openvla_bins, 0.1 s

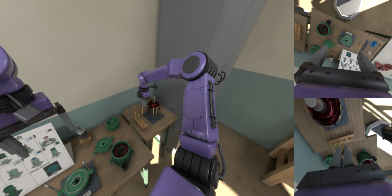R -26 48 724, -4 82 56, 53 50 -69, 11. L -279 111 279, 0 81 58, -63 45 -63, 94. Base. Camera 670, 0 -81 -58

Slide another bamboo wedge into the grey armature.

141 112 127 128 142 138 0 128 128 128 128 128 128 255 128 128 128
